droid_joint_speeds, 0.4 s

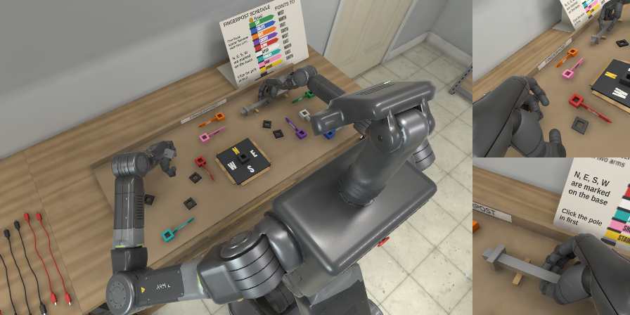R joints 35 38 -27 72 62 -53 12, 584 -288 42, 0 42 -91, 100 0 0, 14, tips 15 32 125, 24 60 126, 6 61 126, -10 40 66, -21 39 60. L joints 33 47 -26 106 74 -72 10, 453 192 154, -19 -33 -93, -87 50 0, 24, tips 16 -20 106, 17 -75 108, 6 -43 74, -10 -40 66, -21 -39 59. Torso joints 340. Base. Camera -76 328 1004, 43 -31 -85, -57 -82 1

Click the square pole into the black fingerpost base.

[0.04, 0.04, 0.00, 0.11, -0.01, -0.10, 0.06, 1.00, 0.005, 0.061, -0.020, -0.004, -0.016, -0.008, -0.001, -0.033, -0.012, 0.000, -0.001, -0.006, 0.000, 0.000, -0.007, 0.00, 0.00, 0.00, 0.00, 0.00, 0.00, 0.00, 0.75, 0.000, 0.000, 0.000, 0.000, 0.000, 0.000, 0.000, 0.000, 0.000, 0.000, 0.000, 0.000, 0.000, 0.000, 0.000, 0.000, 0.000, 0.000, 0.000]
